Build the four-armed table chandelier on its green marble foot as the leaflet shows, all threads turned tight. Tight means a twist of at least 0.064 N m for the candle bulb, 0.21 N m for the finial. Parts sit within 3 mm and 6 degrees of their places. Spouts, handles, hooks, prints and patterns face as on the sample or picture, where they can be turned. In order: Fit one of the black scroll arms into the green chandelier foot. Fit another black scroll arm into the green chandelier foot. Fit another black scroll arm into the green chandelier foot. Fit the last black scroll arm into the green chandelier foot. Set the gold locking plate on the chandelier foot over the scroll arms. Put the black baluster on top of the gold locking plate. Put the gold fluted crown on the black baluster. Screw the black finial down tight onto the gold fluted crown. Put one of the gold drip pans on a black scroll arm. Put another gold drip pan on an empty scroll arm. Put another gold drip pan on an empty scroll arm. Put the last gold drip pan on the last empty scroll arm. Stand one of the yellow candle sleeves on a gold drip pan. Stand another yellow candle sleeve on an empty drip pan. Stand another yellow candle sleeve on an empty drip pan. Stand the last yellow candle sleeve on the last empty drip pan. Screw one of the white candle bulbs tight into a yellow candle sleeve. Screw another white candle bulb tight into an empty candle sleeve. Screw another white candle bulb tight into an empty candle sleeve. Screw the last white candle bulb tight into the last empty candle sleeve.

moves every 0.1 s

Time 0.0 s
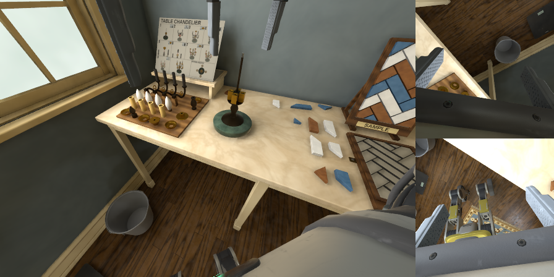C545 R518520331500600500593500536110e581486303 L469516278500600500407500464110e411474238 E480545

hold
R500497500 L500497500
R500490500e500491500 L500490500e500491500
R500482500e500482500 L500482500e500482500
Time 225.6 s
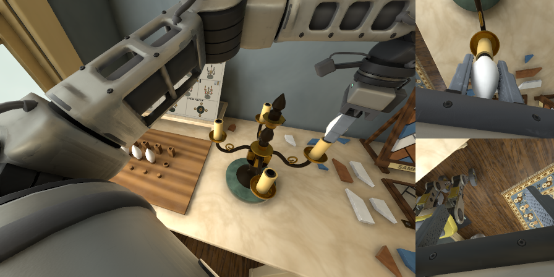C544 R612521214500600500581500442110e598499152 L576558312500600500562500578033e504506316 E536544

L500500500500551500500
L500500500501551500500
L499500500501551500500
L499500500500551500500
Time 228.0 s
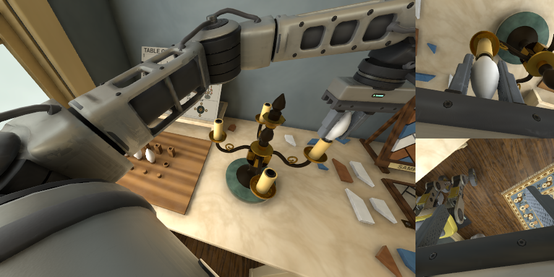C544 R612521214500600500581500442110e598499152 L576558312500600500401500512033e505516319 E536544

hold
hold
L499500501500488500510
L499500501500474500509
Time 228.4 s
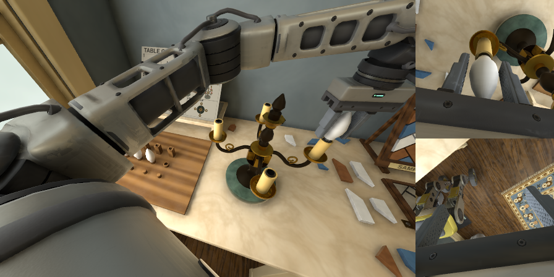C544 R612521214500600500581500442110e598499152 L576558312500600500400500506043e505516319 E536544

L500500500500462499500
L501500499500454500500
L500500500500451500500
L500500500500450500500
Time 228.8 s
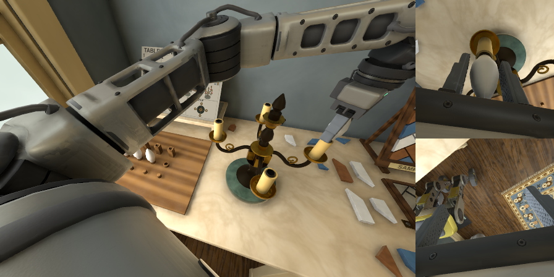C544 R612521214500600500581500442110e598499152 L576558312500600501423501436042e505515318 E536544

L500500500500449500500e499493498
L500500500500449499500
L500499500500450499500
L500500500499450500500
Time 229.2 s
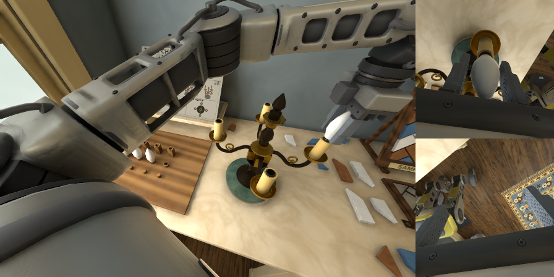C544 R612521214500600500581500442110e598499152 L576558312501600501490501401042e504512318 E536544

L500500500499449500500
L500500500500449500500
L500500500500450500500
L500500500500450500500
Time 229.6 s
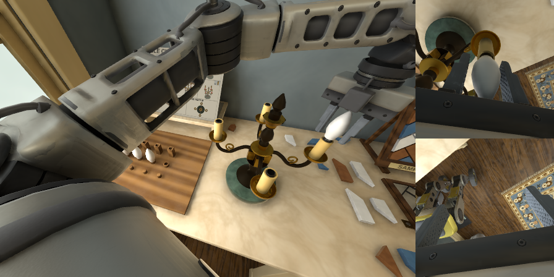C544 R612521214500600500581500442110e598499152 L576558312500600500562500422042e504511318 E536544

L500500500500450500500
L500500500500449500500
L500500500500449500500
L500500500500450500500
